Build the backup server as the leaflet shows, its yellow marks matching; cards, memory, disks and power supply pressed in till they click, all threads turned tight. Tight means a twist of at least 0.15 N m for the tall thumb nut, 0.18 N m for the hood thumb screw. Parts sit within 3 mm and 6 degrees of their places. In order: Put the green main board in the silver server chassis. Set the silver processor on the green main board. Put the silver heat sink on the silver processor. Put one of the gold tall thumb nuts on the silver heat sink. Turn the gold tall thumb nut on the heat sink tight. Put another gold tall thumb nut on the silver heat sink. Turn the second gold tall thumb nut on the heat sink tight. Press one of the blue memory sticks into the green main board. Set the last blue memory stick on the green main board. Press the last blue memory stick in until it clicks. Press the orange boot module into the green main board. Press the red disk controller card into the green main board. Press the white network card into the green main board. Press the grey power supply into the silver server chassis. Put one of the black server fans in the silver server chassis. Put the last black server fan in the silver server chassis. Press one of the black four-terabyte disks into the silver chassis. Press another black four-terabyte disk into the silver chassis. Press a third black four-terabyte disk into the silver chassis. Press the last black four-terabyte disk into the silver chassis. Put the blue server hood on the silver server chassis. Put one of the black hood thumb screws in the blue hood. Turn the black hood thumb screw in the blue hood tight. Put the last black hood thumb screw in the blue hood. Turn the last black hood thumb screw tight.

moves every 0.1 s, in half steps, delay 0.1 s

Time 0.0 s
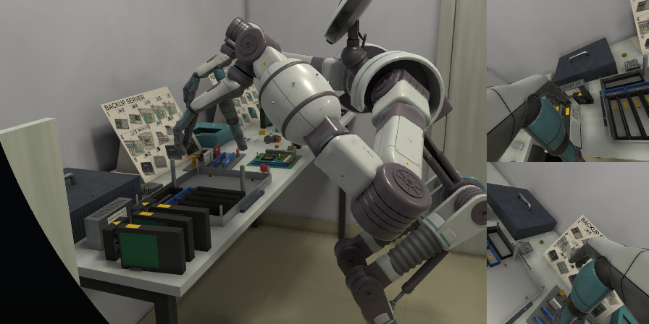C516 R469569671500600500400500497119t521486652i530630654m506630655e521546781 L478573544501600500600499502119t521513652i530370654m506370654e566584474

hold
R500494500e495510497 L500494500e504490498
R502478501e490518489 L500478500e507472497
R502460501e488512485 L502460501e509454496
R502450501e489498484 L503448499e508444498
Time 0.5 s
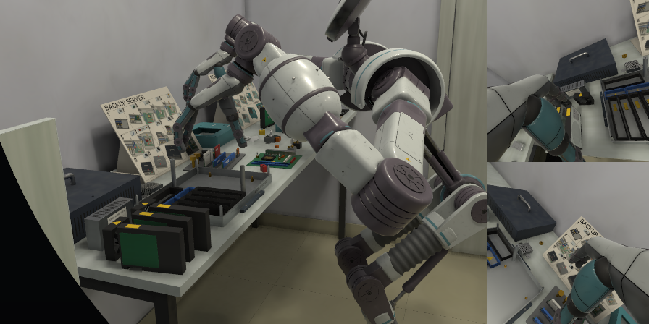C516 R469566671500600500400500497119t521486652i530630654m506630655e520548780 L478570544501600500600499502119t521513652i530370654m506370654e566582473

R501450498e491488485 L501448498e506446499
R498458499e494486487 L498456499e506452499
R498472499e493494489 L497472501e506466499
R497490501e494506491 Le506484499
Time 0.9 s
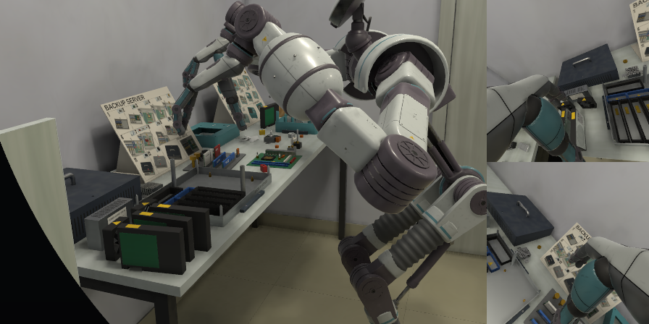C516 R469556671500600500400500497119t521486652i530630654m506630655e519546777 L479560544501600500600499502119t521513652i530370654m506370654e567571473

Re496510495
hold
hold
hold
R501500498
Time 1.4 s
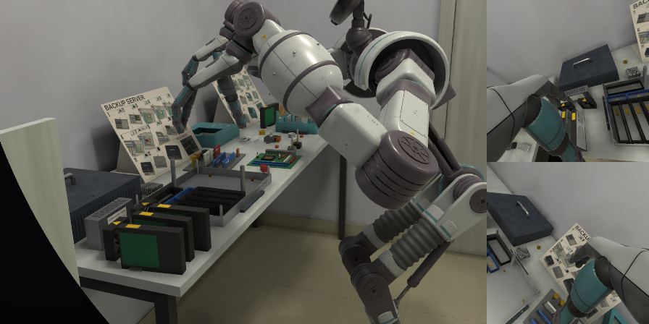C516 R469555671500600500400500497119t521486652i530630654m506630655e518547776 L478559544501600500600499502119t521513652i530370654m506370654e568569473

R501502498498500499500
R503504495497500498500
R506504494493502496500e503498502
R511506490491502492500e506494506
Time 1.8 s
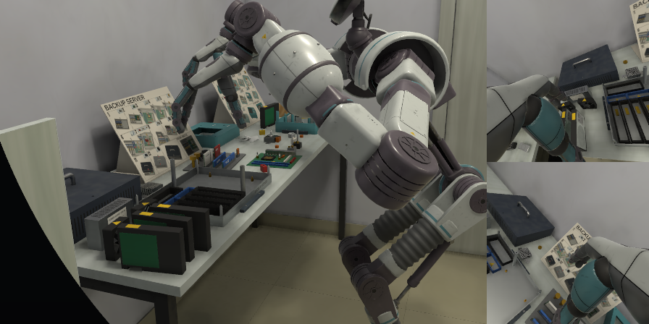C516 R470556670501600498400501497119t521486652i530630654m506630655e518548775 L478559544501600500600499502119t521513652i530370654m506370654e568568473

R512508489488504490500e507494507
R514508485484504488500e510498511
R518508483481506486500e511500512
R523508479477506483500e515498514
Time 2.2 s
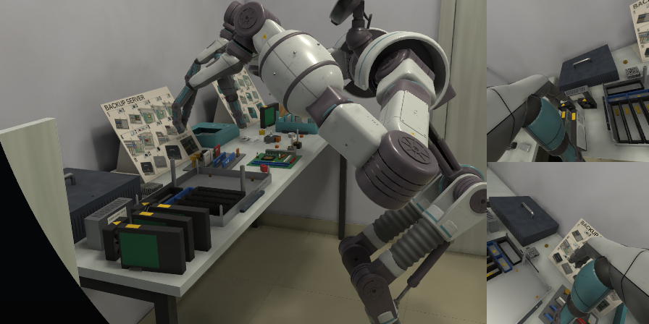C516 R473558667509599488400509500119t521486652i530630654m506630655e519547777 L478559544501600500600499502119t521513652i530370654m506370654e568569473

R527510476475508480500e517494515
R529508476472510477500e520496517
R532504475469512474500e522498518
R536500473467516470500e523494519
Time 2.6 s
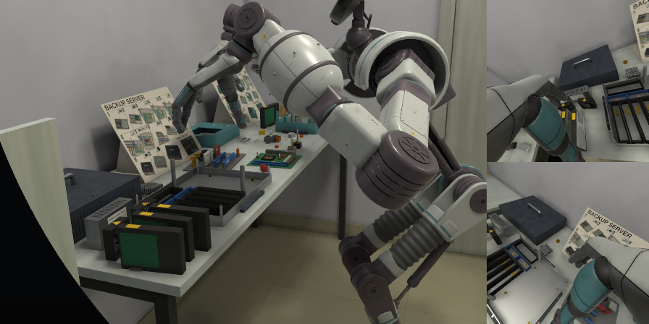C516 R479559661522593470403524503119t521486652i530630654m506630655e522546780 L478559544501600500600499502119t521513652i530370654m506370654e568569473

R537496471466518464500e524496522
R537490471463520461500e525496520
R538484470461524457500e528494523
R537476471460528454500e532492525
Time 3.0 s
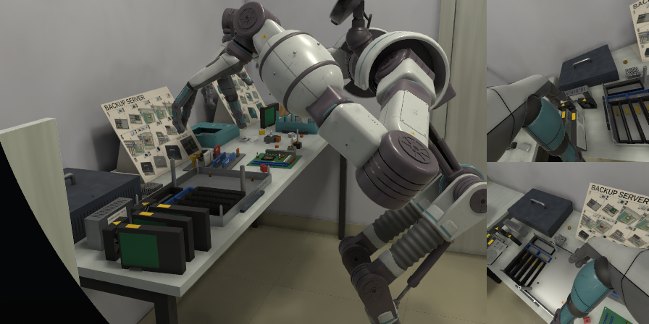C516 R487557654538574445413549507119t521486652i530630654m506630654e527545784 L478559544501600500600499502119t521513652i530370654m506370654e568568473

R534468472459530448500e532496525
R529460476460532444500e533496526
R523452479458534438500e537498528
R515444483458538436500e540498527
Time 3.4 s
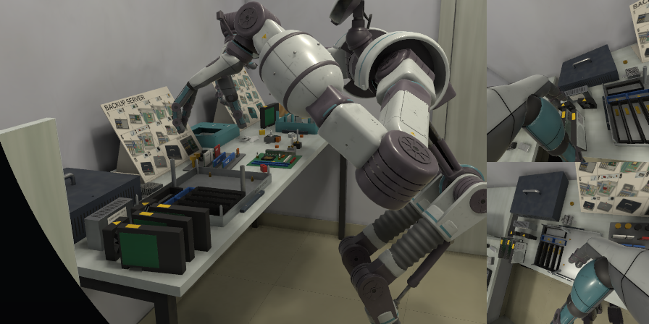C516 R494549647543539419439579505119t521486652i530630654m506630654e533544788 L478559544501600500600499502119t521513652i530370654m506370654e568569473

R507440488458540431500e539496524
R498436496460540425500e539498524
R486432503458542420500e542494524
R474432512458542417500e545498526
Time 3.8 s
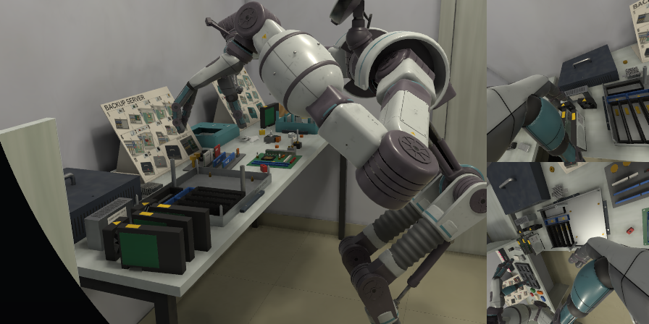C516 R495534644525494403485598490119t521486652i530630654m506630654e541543793 L478559544501600500600499502119t521513652i530370654m506370654e568568473

R463432522458542412500e544496523
R452436531457542410500e544496520
R443444542457540407500e547496523
R435452551456540404500e549500524
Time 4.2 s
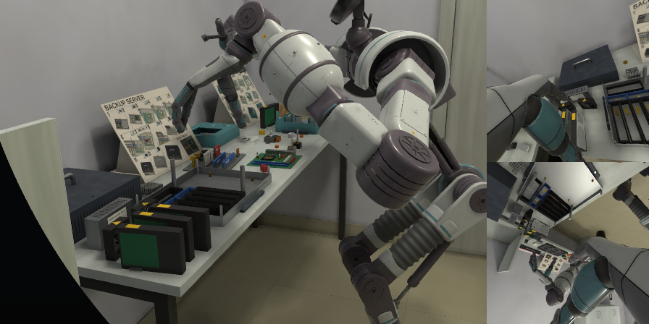C516 R484519649480463409537583459119t521486652i530630654m506630654e550541798 L478559544501600500600499502119t521513652i530370654m506370654e568568473

R428462561455538403500e550496522
R425472571453536402500
R422484579451536401500
R423496586448536402500
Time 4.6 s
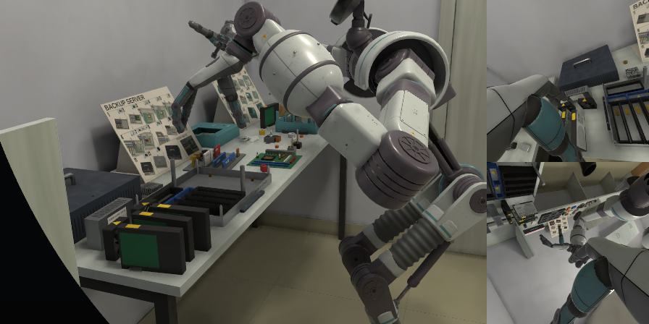C516 R467512663432470433562526426119t521486652i530630654m506630654e560541802 L478559544501600500600499502119t521513652i530370654m506370654e568568473

R427504591446536405500e549496516
R430514597444536408500e548496514
R434520602445540414500e546498513
R438528603448542420500
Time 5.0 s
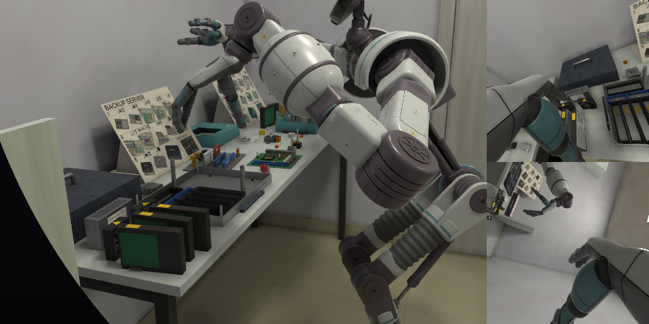C516 R451515683409506460535459416119t521486652i530630654m506630654e570540805 L478559544501600500600499502119t521513652i530370654m506370654e568568473

R450530599455544432500
R460532593464544440500
R474534587472542447500
R485538580479540451500
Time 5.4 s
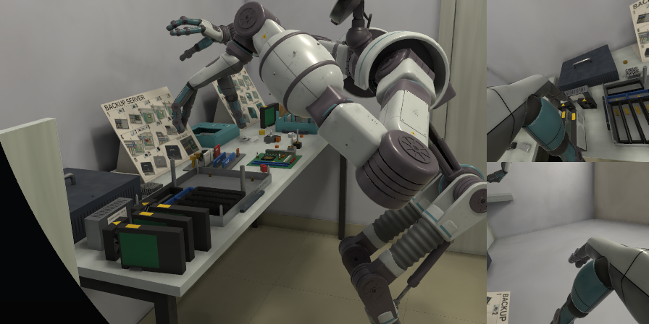C516 R441523704411541481483430430119t521486652i530630654m506630654e577538807 L478559544501600500600499502119t521513652i530370654m506370654e568568473

R497542573482538453500
R505544567485534455500
R514546561488532459500
R522546556489530460500
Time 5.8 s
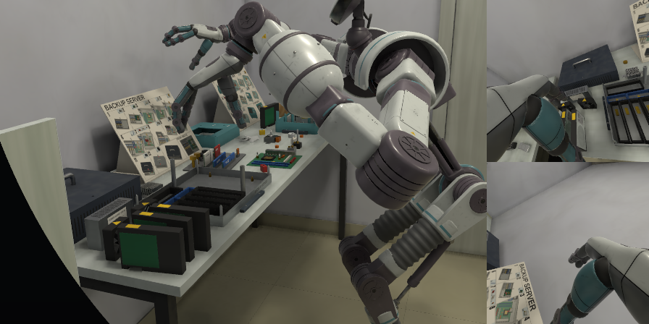C516 R442534719426567495445434449119t521486652i530630654m506630654e582538808 L478559544501600500600499502119t521513652i530370654m506370654e568568473

R529546551492528460500
R534546547492526460500
R538546545494524461500
R542544543495522464500
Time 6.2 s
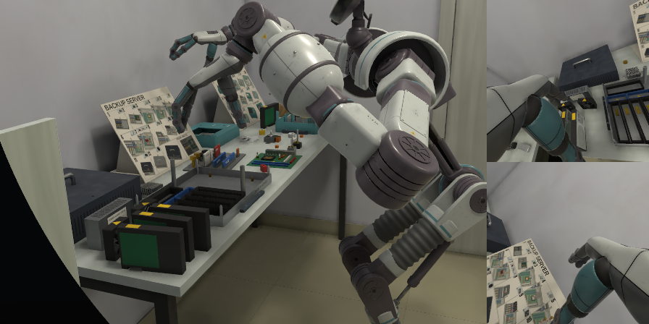C516 R449544730447585502420451466119t521486652i530630654m506630654e586538809 L478559544501600500600499502119t521513652i530370654m506370654e568568473

R543542541493520465500
R545540538493520465500
R545538538494518468500
R545534533495516471500
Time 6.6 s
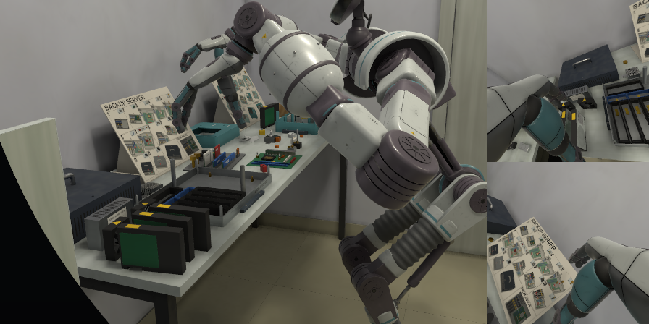C516 R459553739470595503406471481119t521486652i530630654m506630654e590538809 L478559544501600500600499502119t521513652i530370654m506370654e568568473

R542530531496514472500
R540526527497512475500
R536524522497512479500
R531520519497510482500
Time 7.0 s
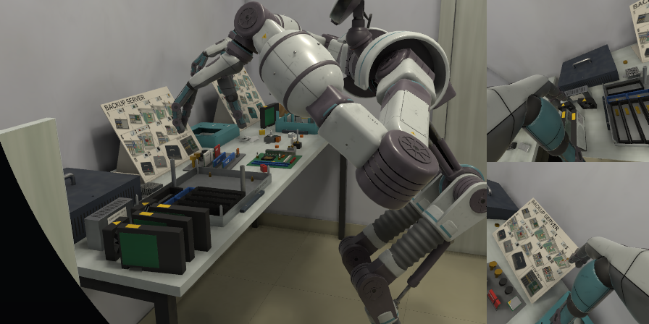C516 R469560745488599502401488491119t521486652i530630654m506630654e593539810 L478559544501600500600499502119t521513652i530370654m506370654e568568473

R526516514498508485500
R521512511497506486500
R515508510499504490500
R508504505500502493500
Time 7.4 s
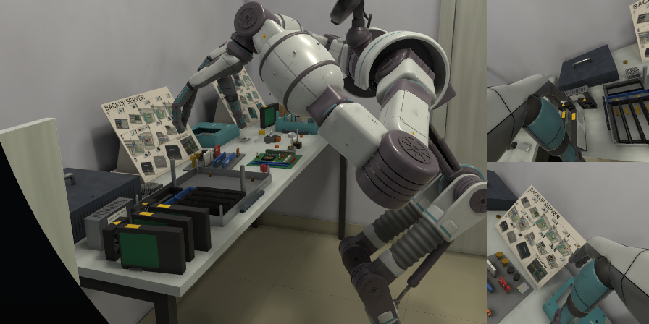C516 R475563748498600500400498497119t521486652i530630654m506630654e596539810 L478559544501600500600499502119t521513652i530370654m506370654e568568473

R503502502
hold
hold
Le504494498
Le516472489
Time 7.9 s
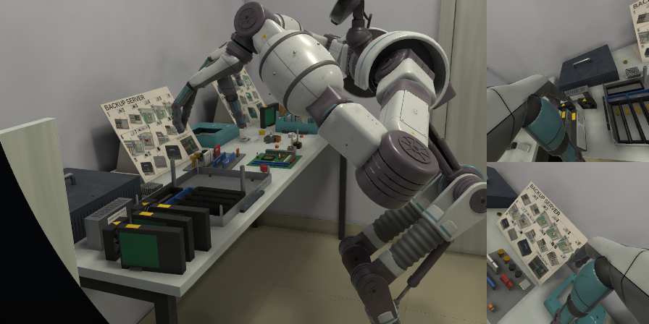C516 R476563748500600500400500498119t521486652i530630654m506630654e596539810 L478559544501600500600499502119t521513652i530370654m506370654e568568473

Le529454480
Le532448480
Le529452483
Le527452486
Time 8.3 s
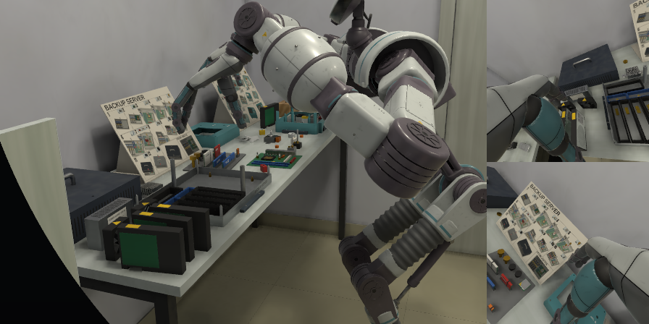C516 R476563748500600500400500498119t521486652i530630654m506630654e595539810 L478559544501600500600499502119t521513652i530370654m506370654e572561470

Le522456490
Le522462490
Le519466493
Le519470493
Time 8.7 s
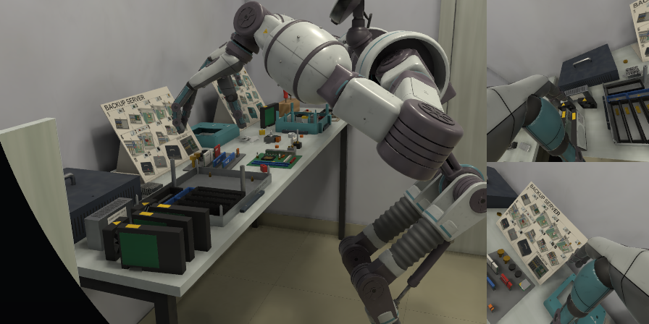C516 R476563748500600500400500498119t521486652i530630654m506630654e595539810 L478559544501600500600499502119t521513652i530370654m506370654e576552468

Le515472495
Le514470497
hold
hold
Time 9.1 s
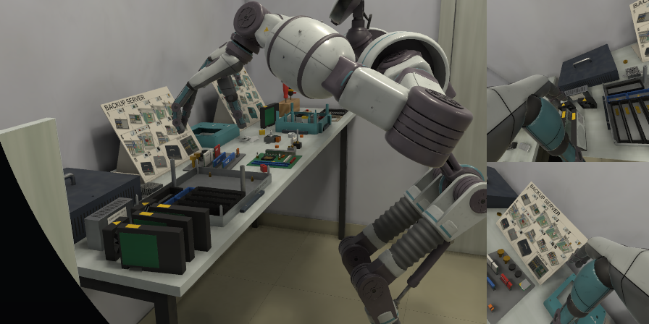C516 R476563748500600500400500498119t521486652i530630654m506630654e595539810 L478559544501600500600499502119t521513652i530370654m506370654e579546467

Le506492499
hold
hold
hold
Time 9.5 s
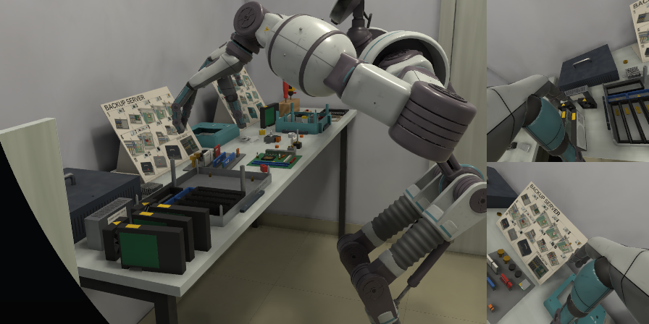C516 R476563748500600500400500498119t521486652i530630654m506630654e596539810 L478559544501600500600499502119t521513652i530370654m506370654e580544467

hold
B498502495
B494508482
B489516465
B484523449
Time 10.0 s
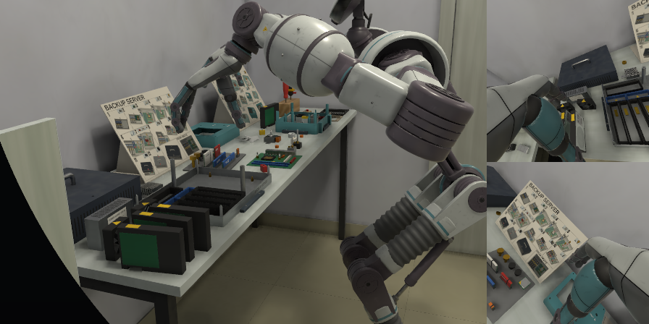C516 R478564750501600500400501499119t521486652i530630654m506630654e600539809 L477560546501600500600499500119t521513652i530370654m506370654e578544466

B480528438
B478532431
B478534428
B478533429
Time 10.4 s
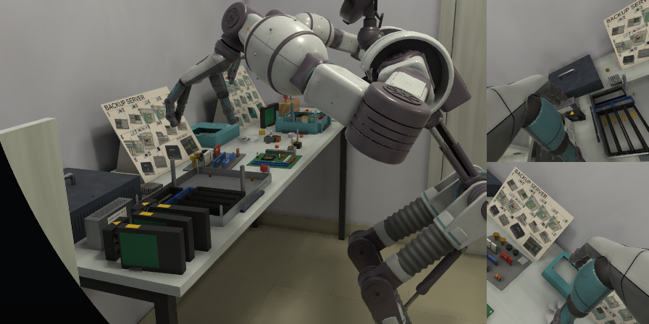C516 R507563762500600500401500516119t521486652i530630654m506630654e636539800 L472559561501600500599499483119t521513652i530370654m506370654e557544466

B480529435
B483525445
B487519459
B492511475
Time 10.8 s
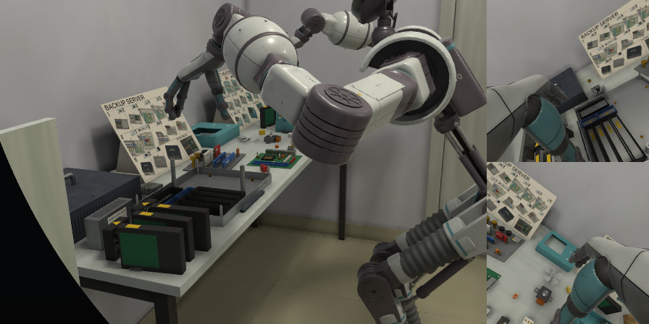C516 R541563769500600500406500535119t521486652i530630654m506630654e675539782 L469559578501600500594499465119t521513652i530370654m506370654e534544469

hold
hold
hold
hold
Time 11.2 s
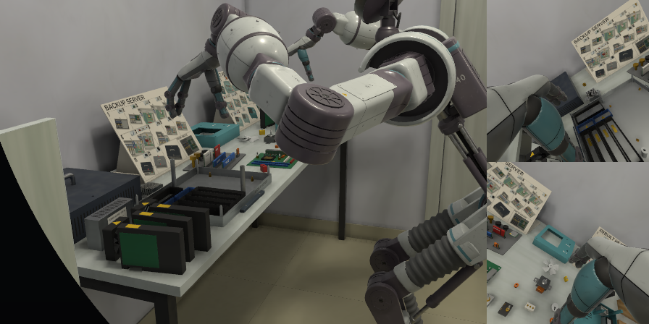C516 R549563770500600500408500539119t521486652i530630654m506630654e684539777 L468559583501600500592499461119t521513652i530370654m506370654e529544470

hold
hold
Li499500500m500503500
Li497500500m500524497
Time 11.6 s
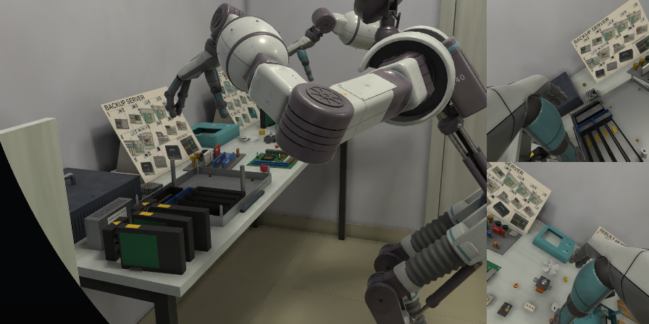C516 R549563770500600500408500539119t521486652i530630654m506630654e684539777 L468559583501600500592499461119t521514652i530370654m506370654e529544470

Li494500500m501558479
Li493500499m502568450
Lm502547445
Lm502518461
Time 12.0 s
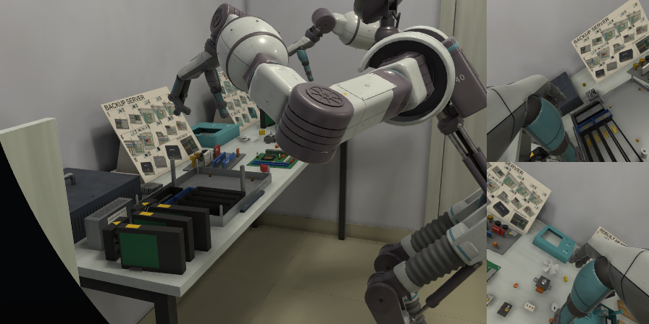C516 R549563770500600500408500539119t521486652i530630654m506630654e684539777 L468559583501600500592499461094t521514652i524372653m507427633e529544470

hold
Lm500501495
hold
L506504513
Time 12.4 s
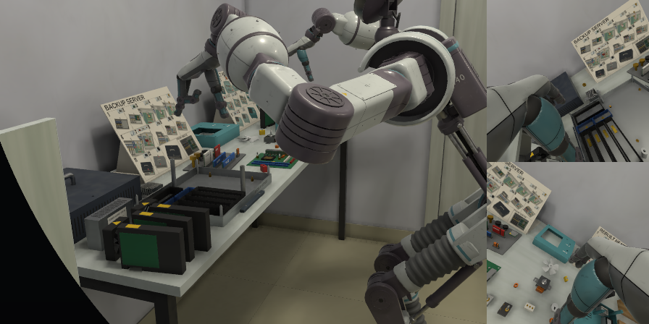C516 R549563770500600500408500539119t521486652i530630654m506630654e684539777 L468559583501600500592499461083t521514652i522374654m509445594e529544470

L514510530
L523520554
L532528574
L539532588
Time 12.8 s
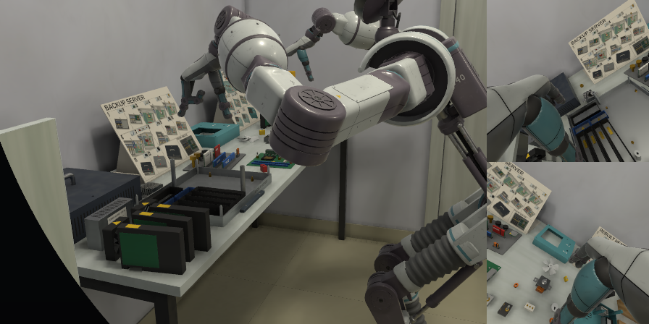C516 R549563770500600500408500539119t521486652i530630654m506630654e684539777 L471561589500600500592500461083t521514652i522375654m508446593e525546474

L542532595500498500500e423532577
L543532598e423532582
L543534598e425534590
L543536598e427532601
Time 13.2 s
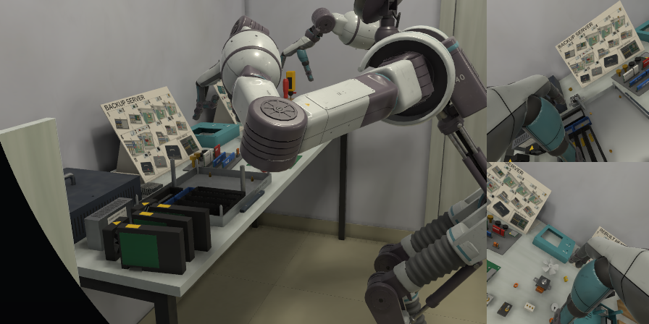C516 R549563770500600500408500539119t521486652i530630654m506630654e684538777 L480568608500600500592500462083t521514652i522375654m508446593e510553489

L543534598e432530604
L544534596e438530610
L544534596500498500500e443520610
L544534596e448496606
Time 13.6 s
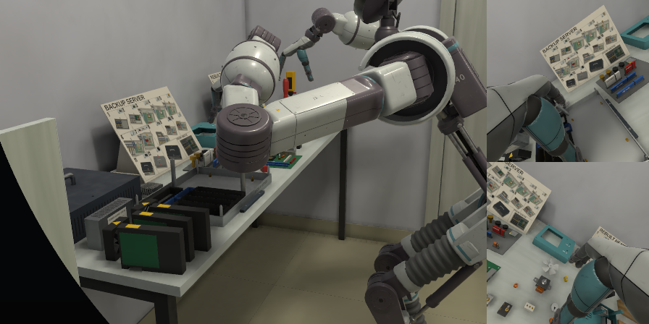C516 R549563770500600500408500539119t521486652i530630654m506630654e683538777 L489575628500600500592500462083t521514652i522375654m508446593e496560510

L543532598e453470598
L543532598e458464601
L544532596e463462604
L544534596e467456605
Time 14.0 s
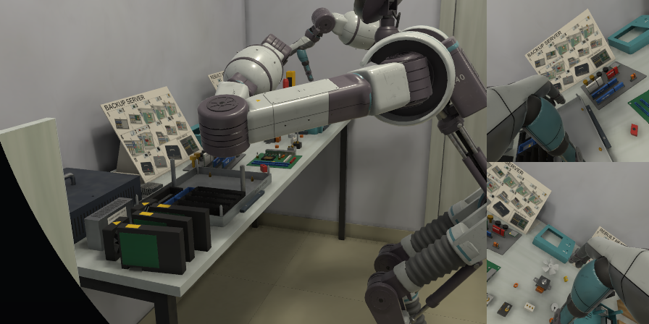C516 R549563770500600500408500539119t521486652i530630654m506630654e683538777 L498582648500600499593500463083t521514652i522375654m508446593e486556532

L542532595e476464610
L544532596501500498500e481462613
L544534596501498498500e485470614
L544534596e494478619
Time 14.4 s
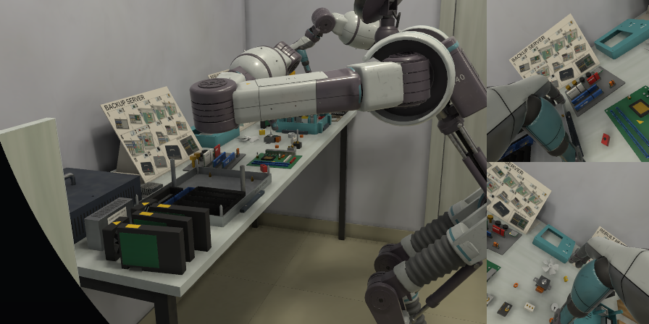C516 R549563770500600500408500539119t521486652i530630654m506630654e684538777 L507589668501600499593499463083t521514652i522375654m508446593e480548555

L544532596e499474615
L544532596e506482615
L544532596e511504611
L544532596e518520610
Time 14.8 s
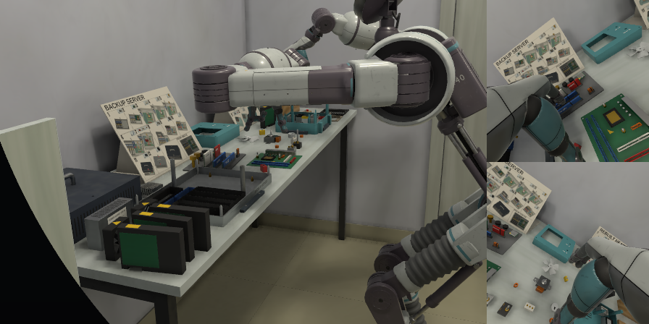C516 R549563770500600500408500539119t521486652i530630654m506630654e683539777 L517596687501600499593499464083t521514652i522375654m508446593e480543580

L542534595502498501500e524522609
L542536595e529526605
L543540593e531528597
L536544579e530526580
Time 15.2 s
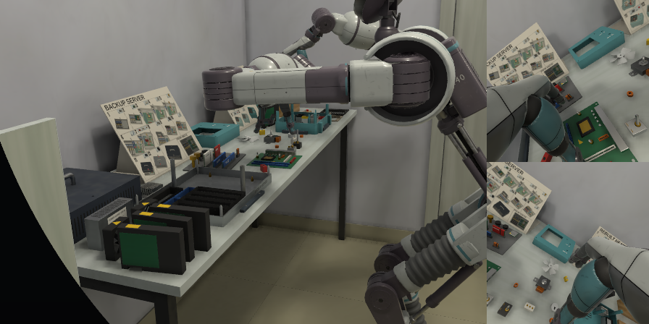C516 R549563770500600500408500539119t521486652i530630654m506630654e683539777 L526604707500600499594499465083t521514652i522375654m508446593e485547603

L527548559e525528558
L515548533e516528531
L504542512e506526509
L497528501e501516498
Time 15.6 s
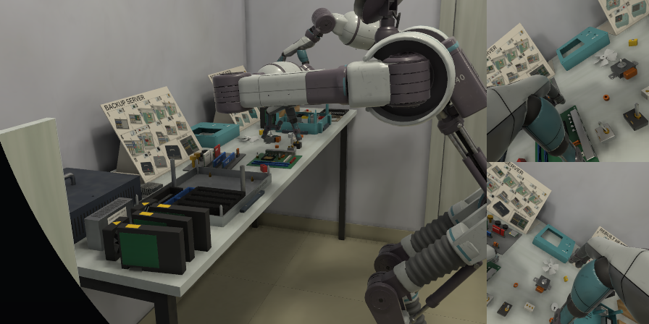C516 R549563770500600500408500539119t521486652i530630654m506630654e684539777 L532613721500600498594499465083t521514652i522375654m508446593e491553617

hold
hold
hold
L501512498
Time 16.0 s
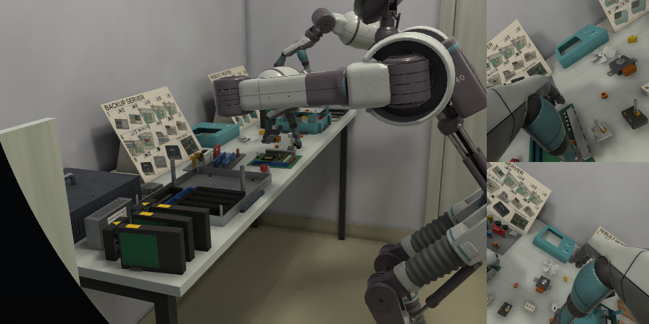C516 R549563770500600500408500539119t521486652i530630654m506630654e684539777 L532617721500600499594500465083t521514652i522375654m508446593e491555617

L501526498
L501536498
L500536500
L500534500e503514499
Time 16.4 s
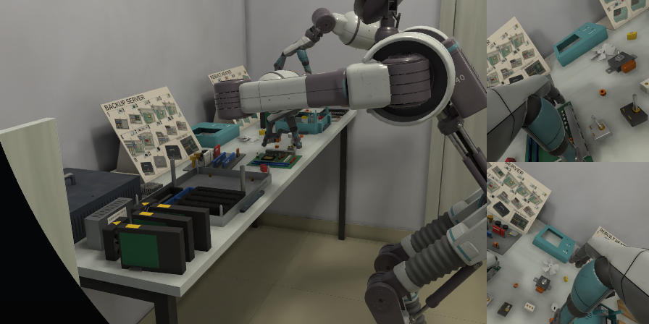C516 R549563770500600500408500539119t521486652i530630654m506630654e684539777 L532621720500600499594500465083t521514652i522375654m508446593e491558616

L500526500e501508498
L500514500
Li500496499
hold
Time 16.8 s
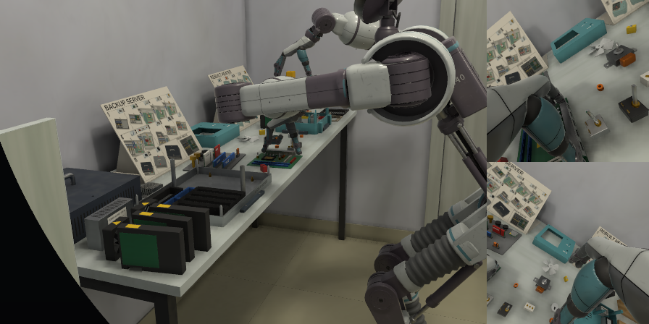C516 R549563770500600500408500539119t521486652i530630654m506630654e684539777 L532626721500600500594500465085t521514652i522373654m508446593e491560616

Li499496498
Li500499500
hold
Li500501500
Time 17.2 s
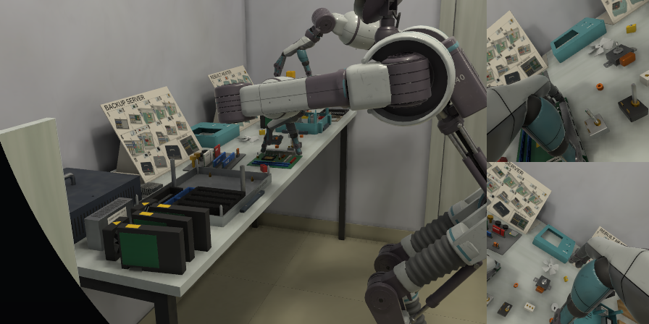C516 R549563770500600500408500539119t521486652i530630654m506630654e684539777 L532627721500600499594500465087t521514652i522369652m508446593e491560616

L497500501
Lt500499500i500501500
hold
hold
hold
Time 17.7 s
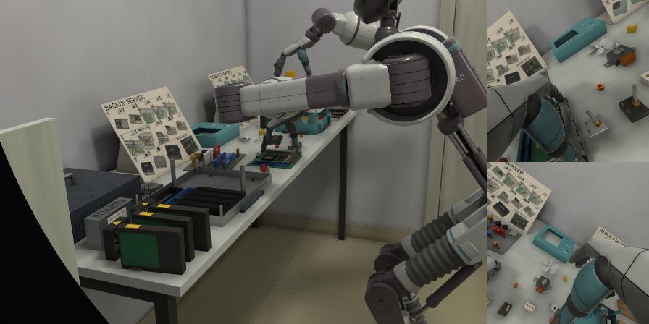C516 R549563770500600500408500539119t521486652i530630654m506630654e684539777 L532627721500600499594500465086t522514652i522371652m508446593e491560616

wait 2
Lt500493502i500509502
Lt500494502i500513502
hold
Lt500482504i500516504m500500498
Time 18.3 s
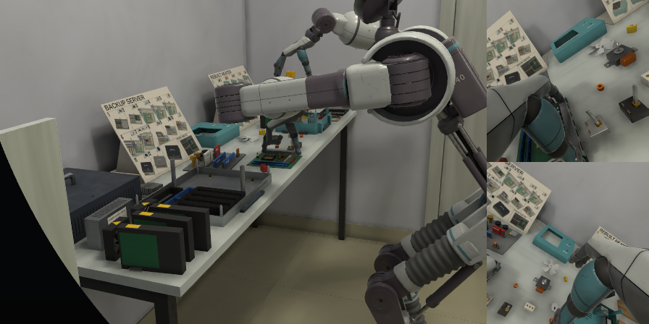C516 R549563770500600500408500539119t521486652i530630654m506630654e684539777 L532627721500600499594500465082t521514652i522376653m508446593e491560616

Lt501465505i501527504m501501496
Lt501453503i502540502
Lt501455503m500500496
Lt501457503m500500496
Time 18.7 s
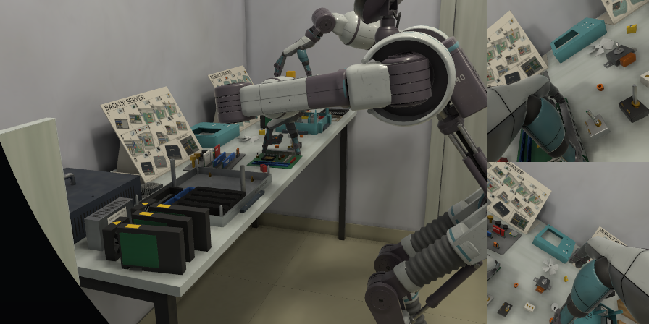C516 R549563770500600500408500539119t521486652i530630654m506630654e684539777 L532626721500600499594500465079t521511653i521377654m509447589e491560616

Lm500500496
Lm500500496
hold
L500498500m500500496
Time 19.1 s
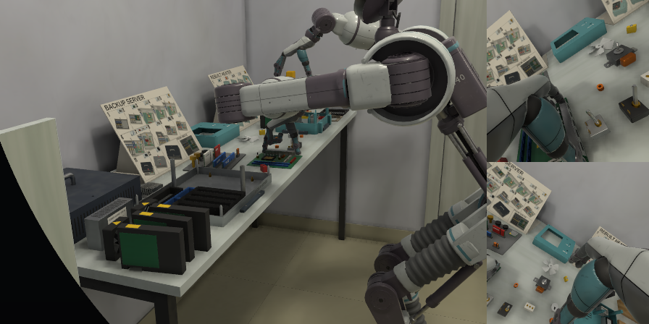C516 R549563770500600500408500539119t521486652i530630654m506630654e684539777 L532626721500600499594499465079t521511652i521377654m509446584e491560616

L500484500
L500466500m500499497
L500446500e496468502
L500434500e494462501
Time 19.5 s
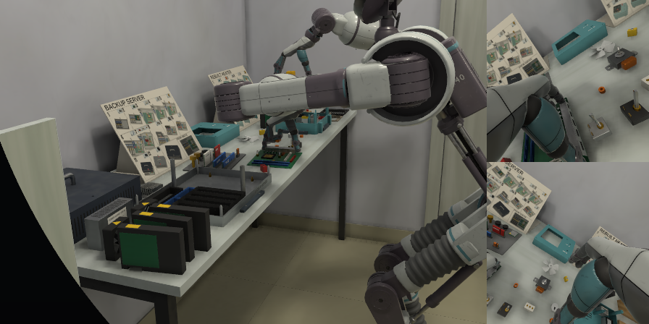C516 R549563770500600500408500539119t521486652i530630654m506630654e684539777 L531622721500600499594499465080t521511652i521377654m509446580e491559616

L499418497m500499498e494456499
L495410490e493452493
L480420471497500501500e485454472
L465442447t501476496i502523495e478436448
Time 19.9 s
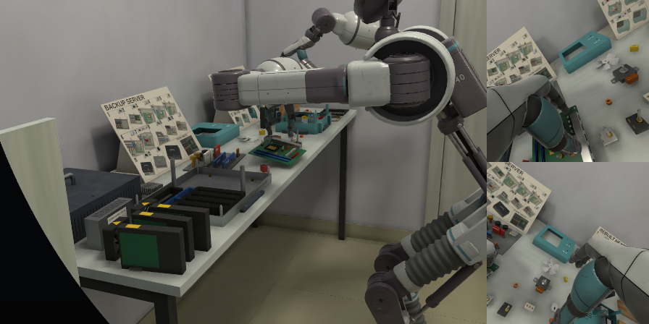C516 R549563770500600500408500539119t521486652i530630654m506630654e684539777 L530605719500600500594500465029t522477656i523411656m509444578e490550615

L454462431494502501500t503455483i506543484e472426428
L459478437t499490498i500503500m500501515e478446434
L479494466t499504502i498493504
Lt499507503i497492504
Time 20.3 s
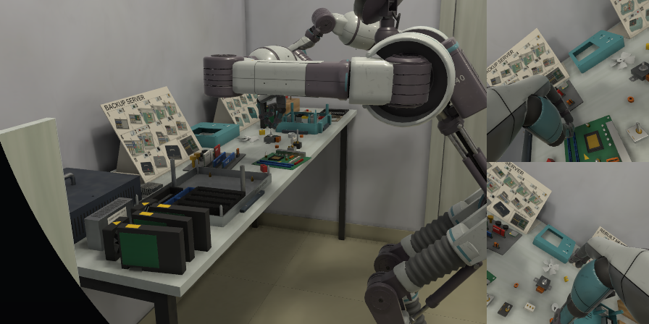C516 R549563770500600500408500539119t521486652i530630654m506630654e684539777 L522598707499600498593500464000t522452651i526432652m509446586e485538603

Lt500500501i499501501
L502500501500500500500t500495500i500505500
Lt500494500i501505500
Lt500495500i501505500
